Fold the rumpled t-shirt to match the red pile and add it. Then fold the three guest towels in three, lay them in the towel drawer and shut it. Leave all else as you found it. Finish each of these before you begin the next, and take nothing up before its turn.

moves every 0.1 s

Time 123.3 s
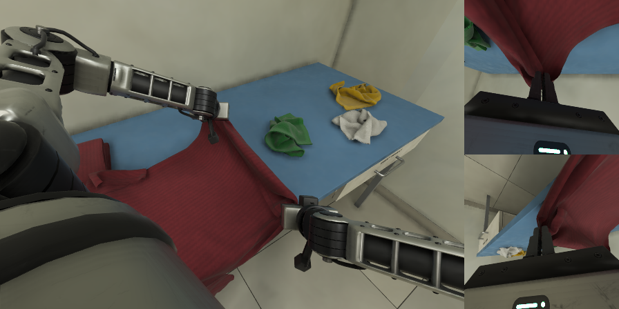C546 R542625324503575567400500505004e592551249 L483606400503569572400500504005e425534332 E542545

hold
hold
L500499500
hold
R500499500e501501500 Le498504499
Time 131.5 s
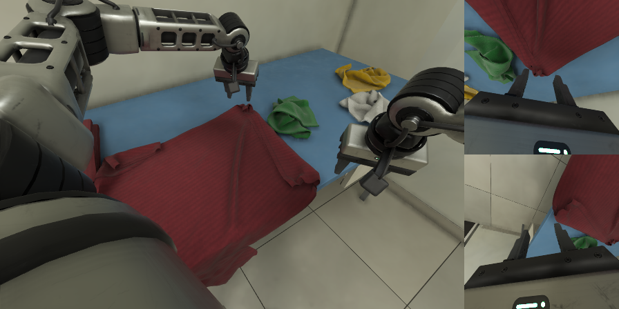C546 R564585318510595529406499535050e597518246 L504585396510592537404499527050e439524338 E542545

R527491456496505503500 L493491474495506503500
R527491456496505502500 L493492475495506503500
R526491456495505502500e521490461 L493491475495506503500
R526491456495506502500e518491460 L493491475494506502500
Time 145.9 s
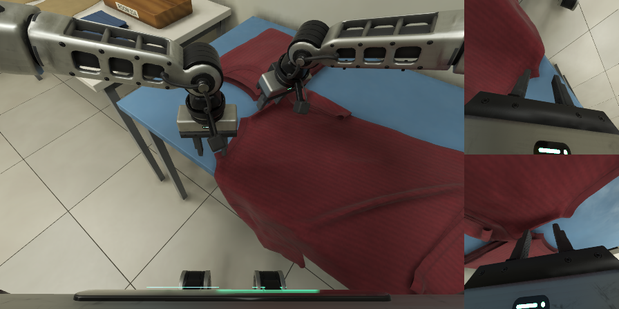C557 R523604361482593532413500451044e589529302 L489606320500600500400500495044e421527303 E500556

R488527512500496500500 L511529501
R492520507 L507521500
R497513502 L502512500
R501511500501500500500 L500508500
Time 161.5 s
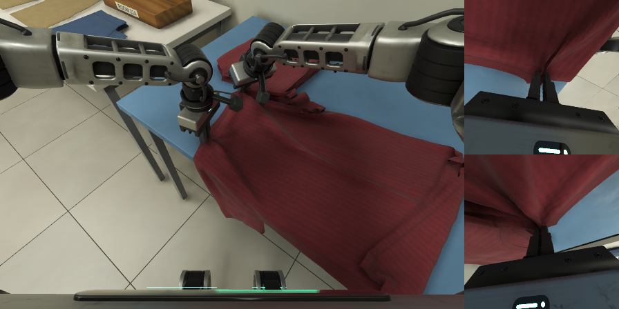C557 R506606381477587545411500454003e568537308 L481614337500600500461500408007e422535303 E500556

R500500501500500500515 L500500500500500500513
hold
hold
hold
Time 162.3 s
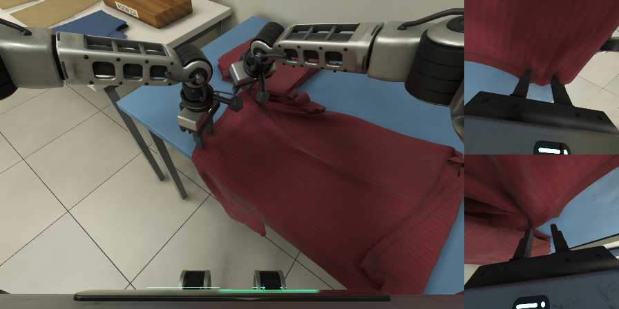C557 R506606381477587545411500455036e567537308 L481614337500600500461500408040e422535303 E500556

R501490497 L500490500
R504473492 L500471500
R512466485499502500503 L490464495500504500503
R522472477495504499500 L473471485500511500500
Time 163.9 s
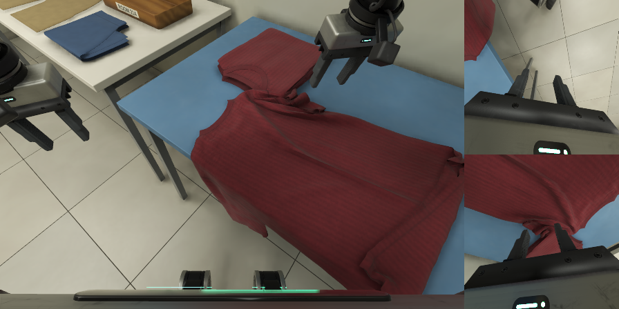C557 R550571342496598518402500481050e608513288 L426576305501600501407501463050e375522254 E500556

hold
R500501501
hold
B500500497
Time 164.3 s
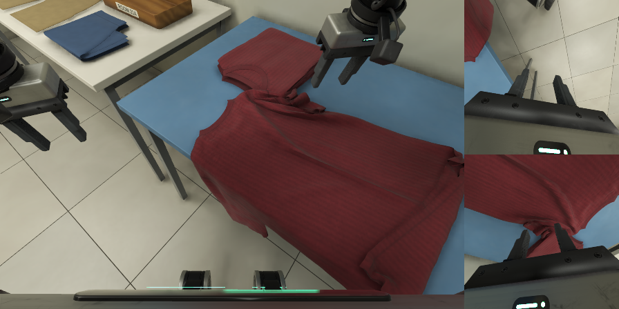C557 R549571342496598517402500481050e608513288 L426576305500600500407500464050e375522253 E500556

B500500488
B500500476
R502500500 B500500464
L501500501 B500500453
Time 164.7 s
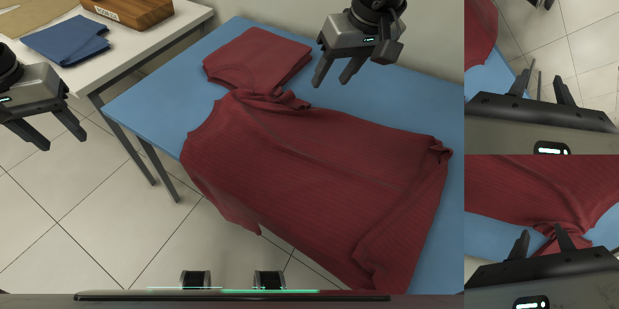C557 R550571342497598517402500481050e608513287 L426576305500600500407500464050e375522254 E500556

B500500443
B500500435
R501500499 B500500430
B500500427
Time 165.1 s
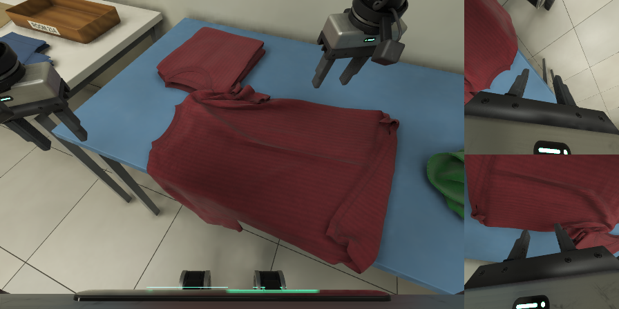C557 R550571342496598517402500481050e608513287 L426576305500600500407500464050e375522254 E500556

B500500426
B500500427
B500500430
B500500436
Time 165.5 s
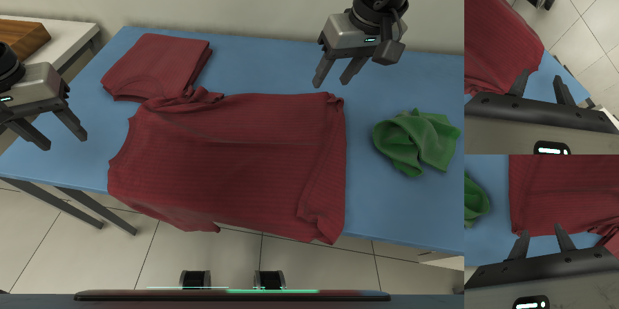C557 R550571342496598517402500481050e606513290 L426576305500600500407500464050e374522251 E500556

B500500443
R499500500 B500500452
B500500463
B500500475
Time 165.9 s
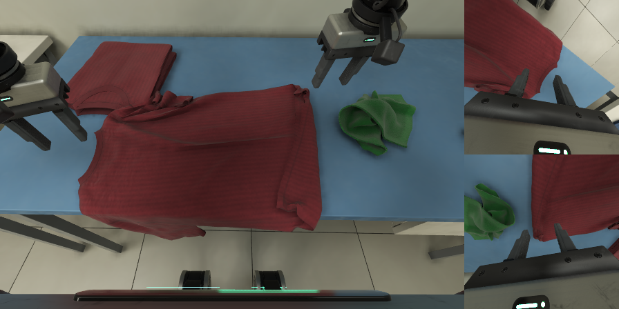C557 R550571342496598517402500481050e607513288 L426576305500600500407500464050e374522253 E500556

R499500500 L499500500 B500500488
R498500501 L499500499
hold
R500500500
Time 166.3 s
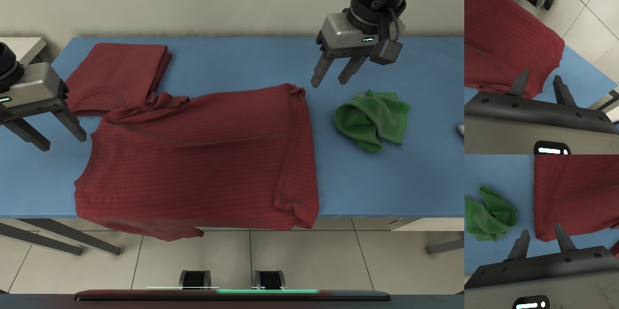C557 R549571342496598517402500481050e608513288 L426576305500600500407500464050e375522254 E500556

hold
hold
hold
R501507513503501500500 L506504520503503501500
R502515526506502501500 L513508540506506501497
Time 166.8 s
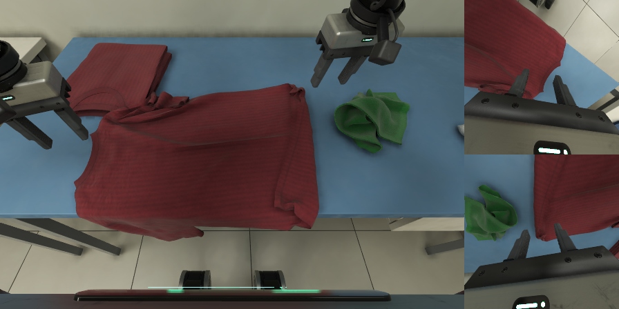C557 R550572345497598519402500482050e607513289 L427576309500600502406501466050e376522257 E500556

R503519531506502501500 L515510547507508501500
R503517531507502501500 L515510547508508501500
R502516530507502501500 L515509546509507501500
R502516530507501501500 L515509547509507501497e519498529
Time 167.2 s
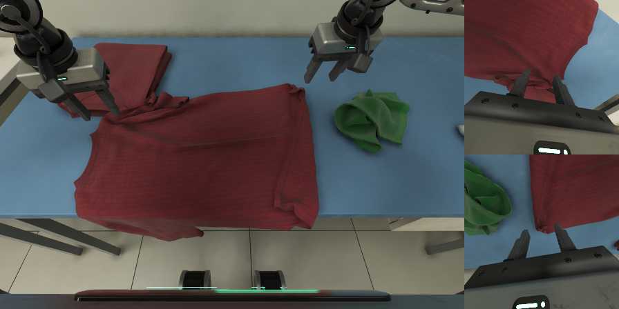C557 R551580358496596528401500485050e604518292 L433581329499599513403502477047e382521271 E500556

R503516530507501501500 L515509547509508502500e520499528
R503516530507502501500 L515509547509508502500e521500526
R502517530508502501500 L515509547508508501500e522503525
R502517530508502501500 L515508547508508501496
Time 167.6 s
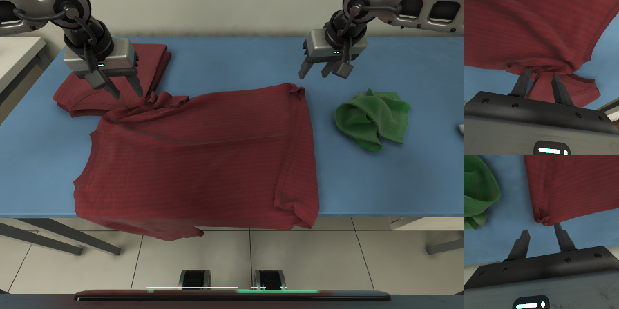C557 R551587371495592538401500487050e600523296 L439585350498597524401501489044e392521283 E500556

R503515530507502500500 L516509547508507501500
R503515527506502500500 L514509543508507501500
R501509517504501501500 L509505527506505501500
hold
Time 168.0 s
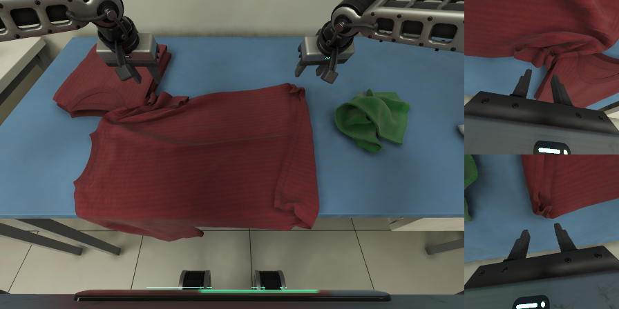C557 R552593382495589546401500489050e595527299 L445588366499594534400500498040e401524292 E500556

R500498500501500500500 L500499501501500500500
hold
R499501500500501500494 L500502501
R495506499500506500500 L500510500499502500500
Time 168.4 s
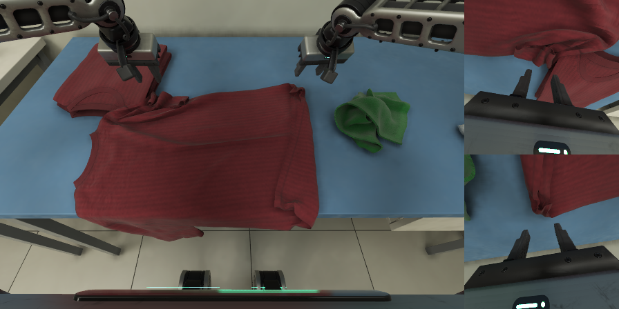C557 R552593382495588547401500490049e595527299 L445589367499594534400500498040e401525292 E500556

R491511499499510500489 L500519500499503500496
R489514499498512500500 L500524501499503500500
R490513499498513500494 L500524502499504500500
R489513498498513500500 L499523501498504500500
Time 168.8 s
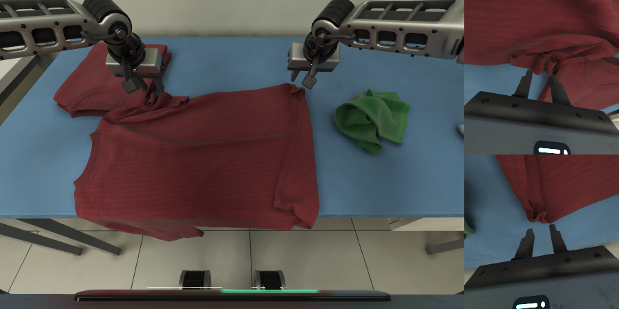C557 R548598382503589545400500508032e589529302 L445598367501595532400500504036e402529293 E500556

R490513498499512500500 L499522501498503500500
R494514500500507500500 L500518501499502500500
R498515502500502500500 L501514502
R500516502 L500513502
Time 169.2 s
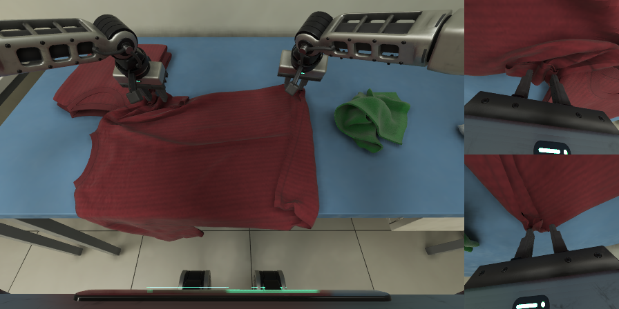C557 R545605382508590543402500519032e583533304 L445606368502595531400500507036e404533294 E500556

R500515503 L500512502
R500515502 L500512502
R501514502 L500512501
R501509501 L500507501
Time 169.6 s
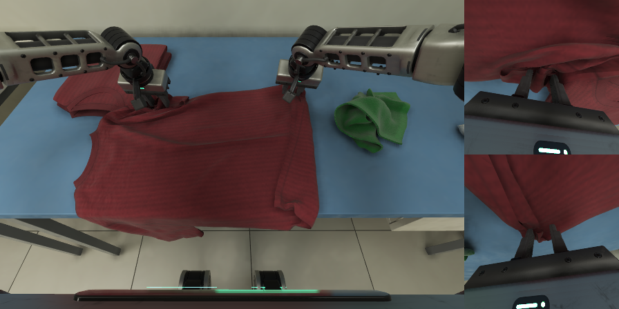C557 R545611383508590543402500519032e581537305 L445612369502595530400500507036e406536295 E500556

L500502501501500500497
L500500500500500500496
hold
R500500501 L500500500500500500500
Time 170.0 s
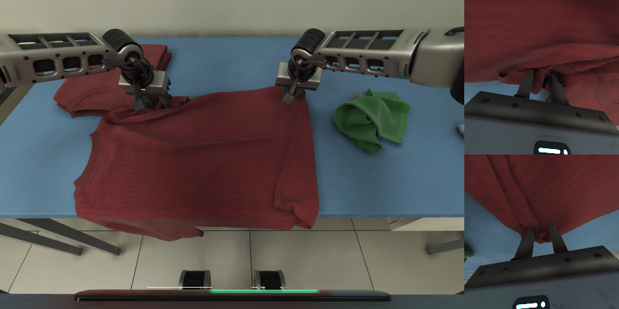C557 R545612383508590543402500519032e581537305 L444612369502595531400500507032e406536295 E500556

hold
hold
L500500500500500500503
hold
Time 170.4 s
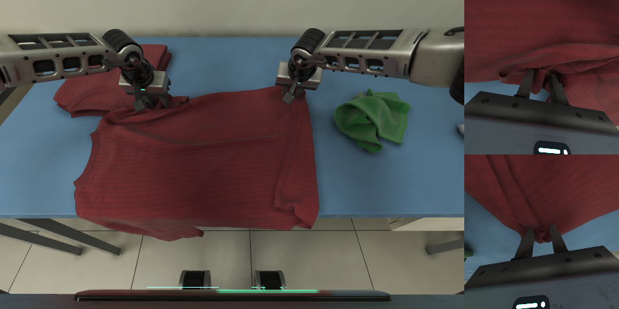C557 R545612383508590543402500519032e580537305 L445612369502595531400500507035e406536295 E500556

R500500500500500500489 L500500500500500500490
L500500500500500500490
L500500500500500500495
hold
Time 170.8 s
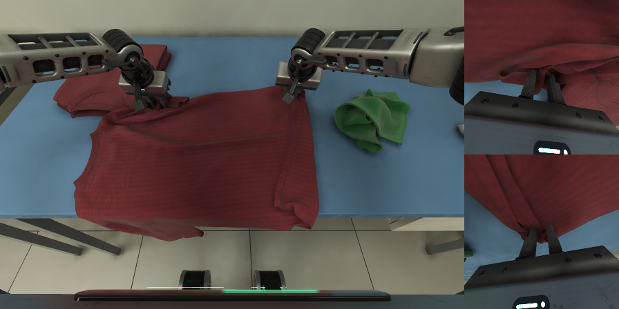C557 R545612383508590543402500519021e580537305 L445612369502595531400500507023e406536295 E500556

R500500500500500500490 L500500500500500500490
hold
L500500500500500500497
hold
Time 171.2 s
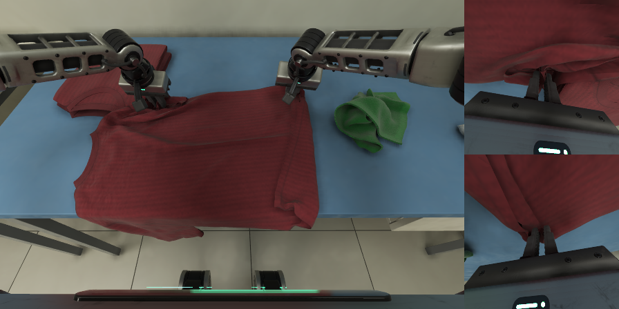C557 R545612383508590543402500519011e580537305 L445612369502595531400500507011e406536295 E500556

hold
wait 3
L500500500500500500503
hold
L500500500500500500497
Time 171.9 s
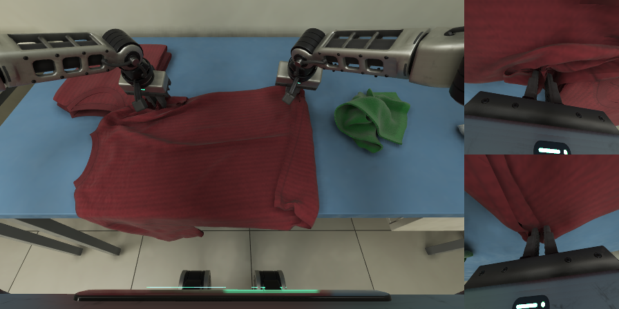C557 R545612383508590543402500519011e581537305 L445612369502595531400500507014e406536295 E500556

hold
L500500500500500500497
hold
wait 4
L500500500500500500504
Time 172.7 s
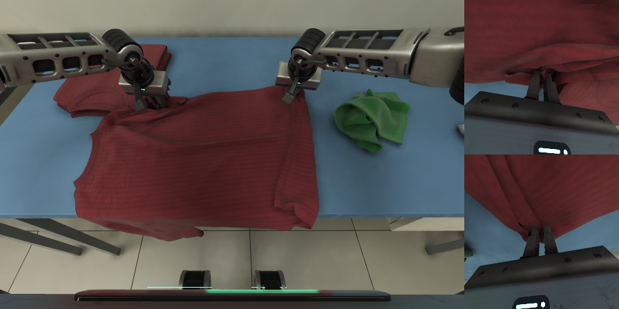C557 R545612383508590543402500519011e581537305 L445612369502595531400500507010e406536295 E500556

hold
L500500500500500500497
hold
hold
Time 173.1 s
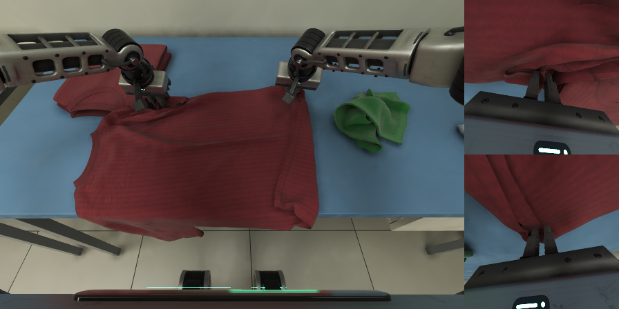C557 R545612383508590543402500519011e581537305 L445612369502595531400500507012e406536295 E500556

hold
hold
hold
hold
hold
hold
hold
hold
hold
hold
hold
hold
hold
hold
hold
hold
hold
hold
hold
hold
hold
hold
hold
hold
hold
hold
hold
R500500500500500500495 L500500500500500500494
R500500500500500500495 L500500500500500500494
L500500500500500500495
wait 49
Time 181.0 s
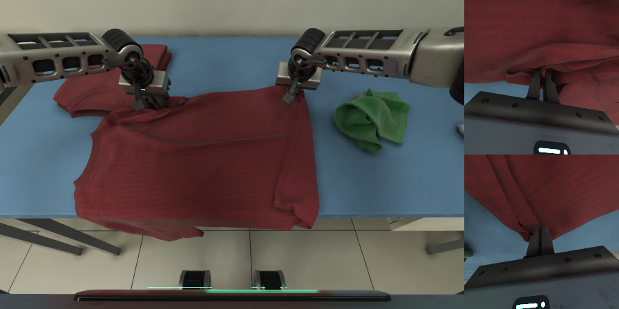C557 R545612383508590543402500519003e581537305 L445612369502595531400500507008e406536295 E500556

R505495501500498500500 L500492502501499500500
R509490503501496500500 L501484504
R511488504501495500500 L502480505501499499500
R510488503500495500500 L502481505502499499500
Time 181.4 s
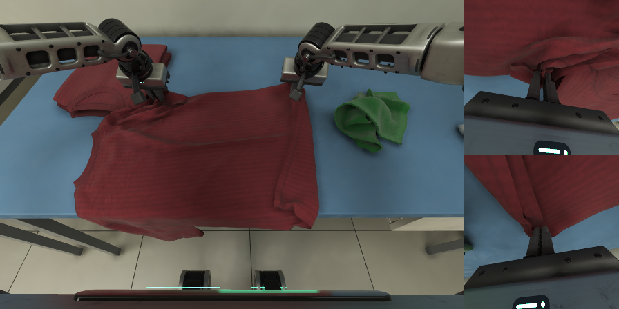C557 R548608384506589544401500514003e584535304 L445606370502595532400500506008e405534295 E500556

R510488503500495500500 L501481505502498500500
R511489503501495500500 L502479505502498500500
R511491504502495500500e508494498 L504477509503499500500
R510493504502497500500e507494497 L504474513505498500500e504485504
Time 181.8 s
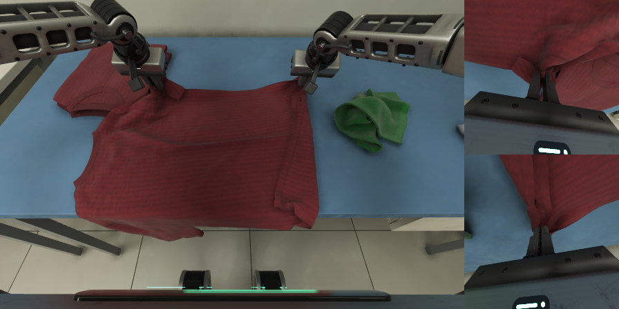C557 R553603386503589546400500506003e588532302 L446597373501593536400500503008e405530295 E500556

R510494503501497500500 L504472514505498500500e505484503
R511493503501497500500 L504471515505499500500e505490503
R511493504502497500500 L505472515506498500500e505493503
R510494504502497500500 L505471515506498500500e506489503
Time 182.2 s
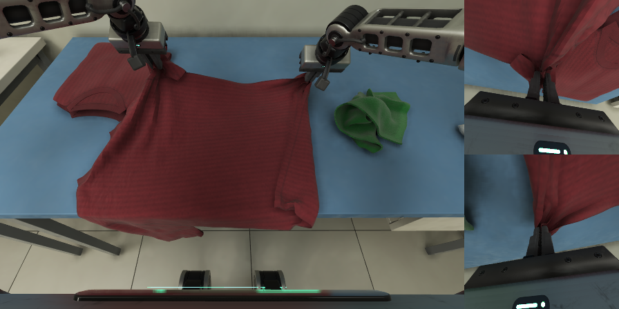C557 R558601387500588548400500501003e591531301 L448585380500590544400500500008e408525297 E500556

R511494503502498500500 L504471515506498499500
R510494504502498500500 L504474514506499499500
R506496503 L503484509
L501495503
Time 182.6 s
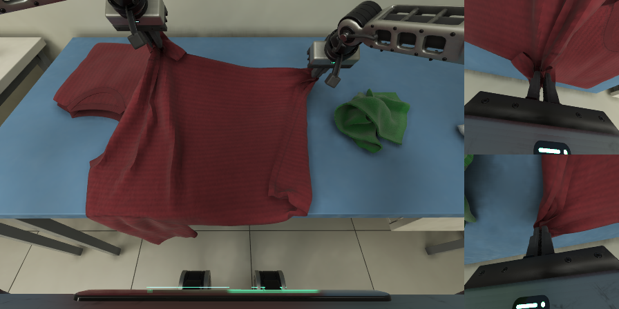C557 R562598389499586550400500499003e594531300 L449574385500587550400500499008e410521298 E500556

hold
hold
hold
hold
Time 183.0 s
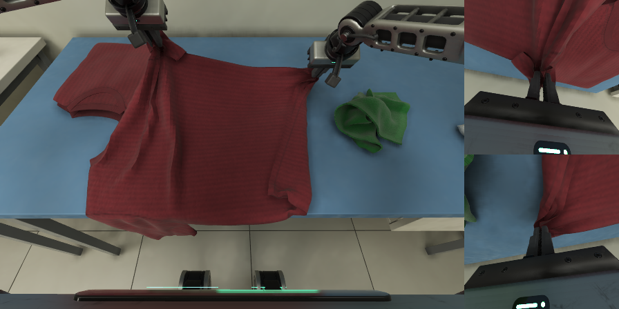C557 R562598389499587550400500499003e594531300 L449574385500587550400500499008e410521298 E500556

hold
L500500500500499500500
hold
hold
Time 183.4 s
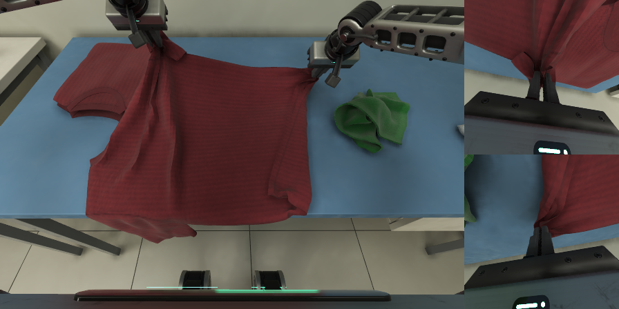C557 R562599389499587550400500499003e594531300 L449574385499587550400500498008e410521298 E500556

hold
hold
hold
hold
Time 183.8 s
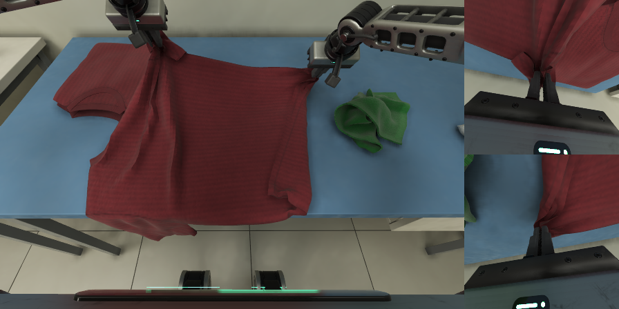C557 R562599389499587550400500499003e594531300 L449574385499587550400500498008e410521298 E500556

R501503503501500500500 L500509504501500500500
R502506506 L499518508503500500500
R502507508501500500500 L499522510503500500500
R501506508502500500500 L499521510503500500500
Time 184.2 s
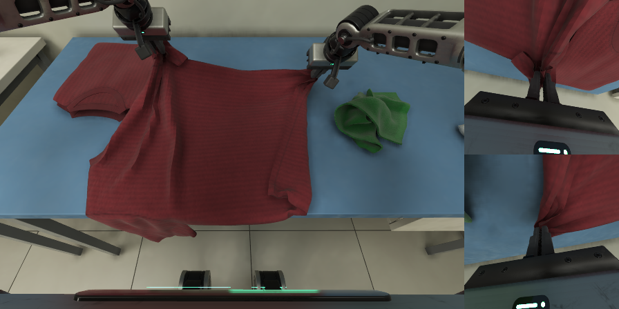C557 R562601392499586552400500499003e592533300 L449582389499585553400500498008e411524299 E500556

R502506507502500500500 L500520509503500500500
R502507507502500500500 L500520509503500500500
R502507508502500500500 L499521509503500500500
R502506508502500499500 L499521509503500500500
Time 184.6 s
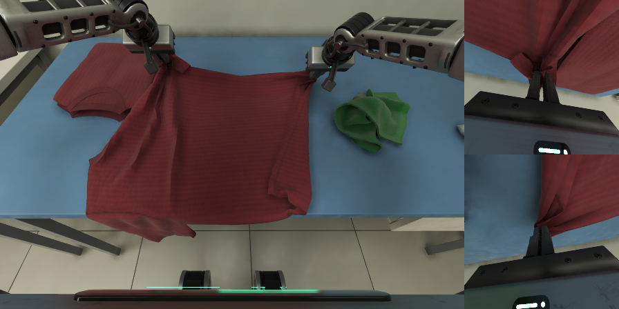C557 R563604395499584554400500499003e590535301 L449591393499582557400500498008e414530300 E500556

R501507506502500500500 L499520508503500500500
R501508505502500500500 L500519506502500500500
R501508505502500500500 L500518506502500500500
R501508504502500500500 L499519506502500500500
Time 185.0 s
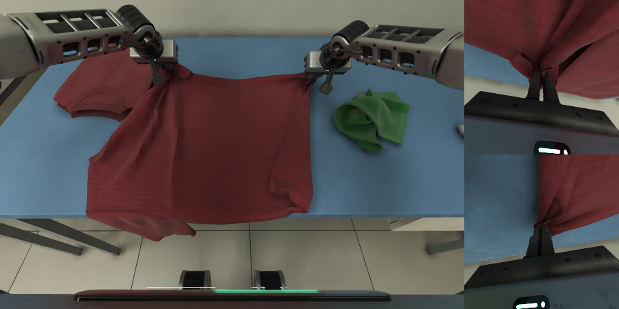C557 R563608397499583556400500498003e587538302 L448599396499581559400500498008e417535301 E500556

R501508504502500500500 L499519505502500500500
R502508505502500500500 L500518505502500500500
R502508505 L499519506502500500500
R501508504501500500500 L500518506
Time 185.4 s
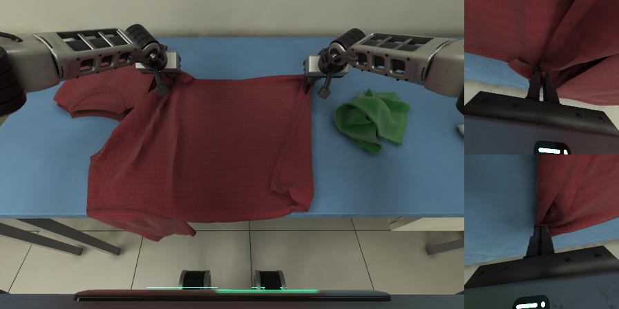C557 R564611399499581558400500498003e585541303 L448608398499579561400500499008e421540302 E500556

L500511503501500500500
R500502501501500500500
hold
hold
